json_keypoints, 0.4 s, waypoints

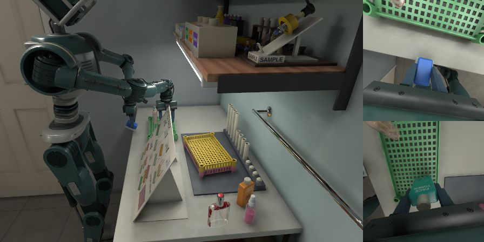R 462 126 98, 1 -1 -100, 99 17 0, 56. L 262 179 62, 1 0 -100, -1 -100 0, 35. Base. Camera 417 -1056 670, 10 89 -44, 99 -11 0
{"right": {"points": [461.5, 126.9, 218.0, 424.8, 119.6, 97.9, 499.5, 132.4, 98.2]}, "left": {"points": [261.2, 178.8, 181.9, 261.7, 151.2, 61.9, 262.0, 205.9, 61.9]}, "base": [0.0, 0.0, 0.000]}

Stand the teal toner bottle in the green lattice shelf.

{"right": {"points": [461.5, 126.8, 208.0, 427.7, 120.1, 87.9, 496.6, 132.0, 88.2]}, "left": {"points": [260.4, 180.6, 182.1, 261.8, 169.1, 62.2, 261.8, 189.1, 62.0]}, "base": [-0.1, 0.2, 0.000]}
